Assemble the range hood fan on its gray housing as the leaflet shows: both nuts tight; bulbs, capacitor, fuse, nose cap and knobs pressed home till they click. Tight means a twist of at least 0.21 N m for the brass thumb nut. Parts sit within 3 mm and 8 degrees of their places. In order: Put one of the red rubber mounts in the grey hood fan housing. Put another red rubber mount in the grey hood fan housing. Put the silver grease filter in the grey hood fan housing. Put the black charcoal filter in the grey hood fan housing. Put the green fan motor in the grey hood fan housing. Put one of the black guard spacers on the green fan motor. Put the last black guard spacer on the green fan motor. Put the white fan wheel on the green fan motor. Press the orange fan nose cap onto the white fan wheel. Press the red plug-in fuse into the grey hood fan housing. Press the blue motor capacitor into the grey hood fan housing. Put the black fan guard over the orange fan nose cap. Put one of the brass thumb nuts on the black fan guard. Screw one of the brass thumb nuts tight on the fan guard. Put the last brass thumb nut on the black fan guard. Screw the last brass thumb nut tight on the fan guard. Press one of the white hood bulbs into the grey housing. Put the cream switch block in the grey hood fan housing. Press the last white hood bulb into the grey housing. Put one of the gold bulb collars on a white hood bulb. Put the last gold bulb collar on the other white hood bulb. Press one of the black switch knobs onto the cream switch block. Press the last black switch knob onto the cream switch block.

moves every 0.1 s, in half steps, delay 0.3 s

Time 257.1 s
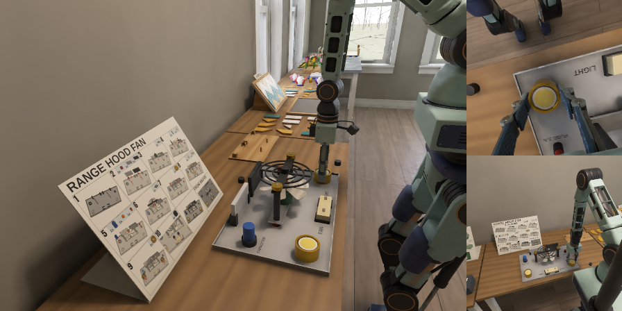C525 R568619468500600500466500406056e579462464

R500496500
R500474500
R501450502
R508436508
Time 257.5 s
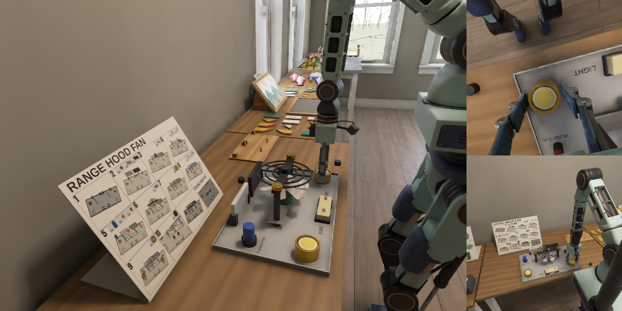C525 R568619468500600500466500406068e580462464

R515436520500500500472
R534452544
R551470570
R567484587
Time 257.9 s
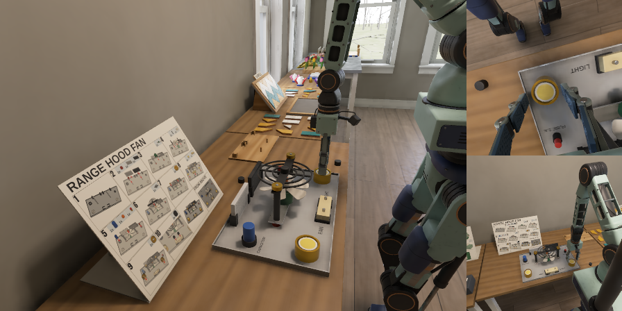C525 R569608469500600500466500406068e590451460

R572492594
R566504585
R554518571
R535540546
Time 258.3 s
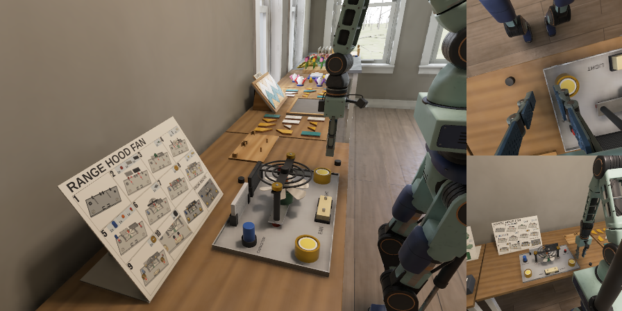C525 R578602483499600500466500406040e598447469

R516558524
R505558507
R501546502
R500524500
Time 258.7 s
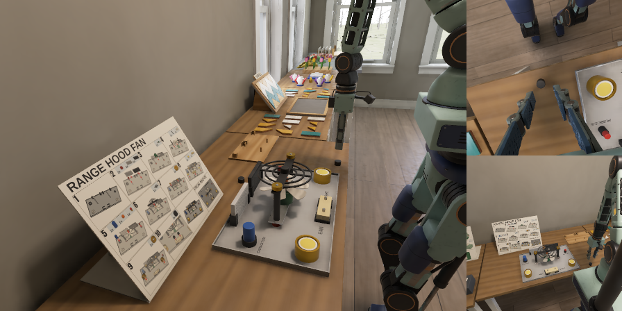C525 R590606498499600500466499406040e604450485

R500508500
hold
hold
R500510500
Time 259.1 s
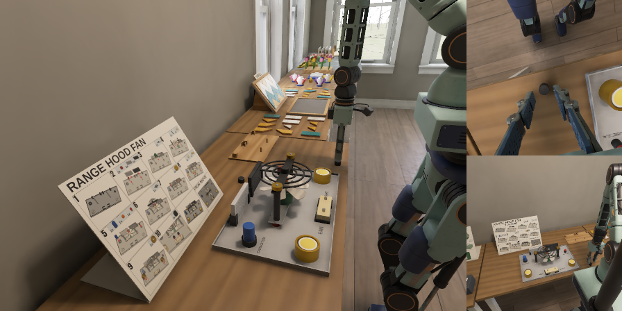C525 R591616499500600500466500406040e598459492

R500522500
R500530500
R500530500501500502500
R500526500
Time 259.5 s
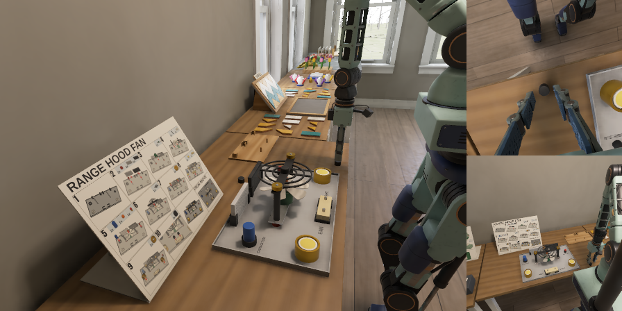C525 R591617499500600500466500406040e598459492

R500518500
R500508500
hold
hold
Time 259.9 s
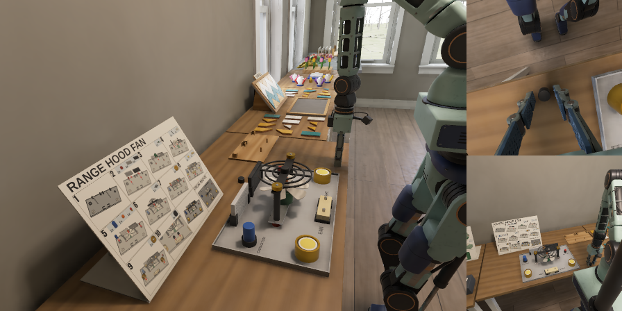C525 R591623499499600500466500406040e595465496

R500500500500500500472
hold
hold
hold
hold
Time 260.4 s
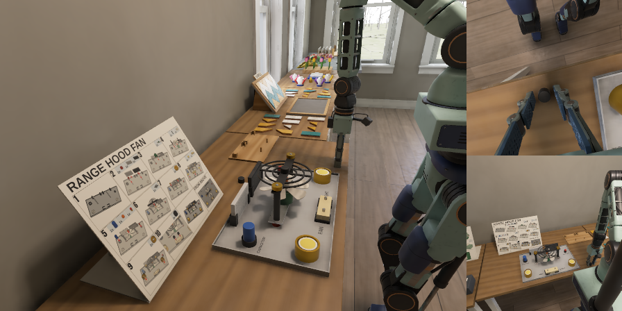C525 R591624499499600500466500406038e595466497

hold
hold
hold
R498476494
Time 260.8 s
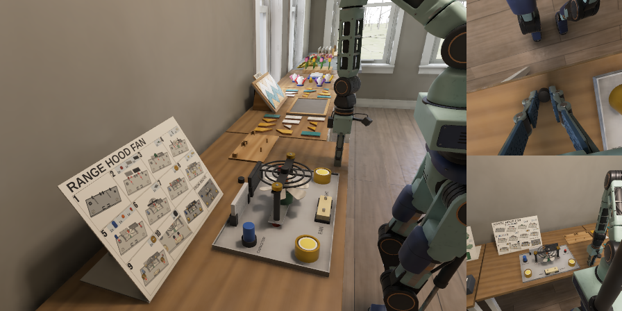C525 R591624499499600500466500406023e595466497

R495450487
R483436464
R471438436
R459446413
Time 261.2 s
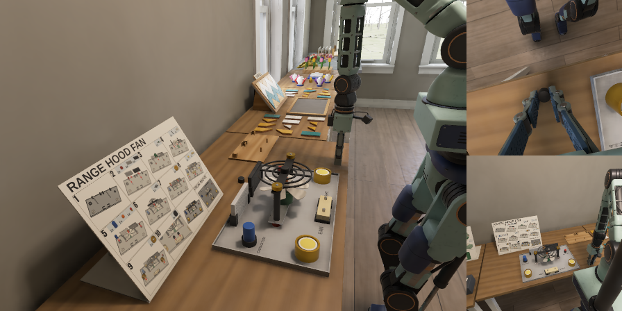C525 R590620498499600500466500406023e595464496

R453460398
R450476391
R450488391
R447496390
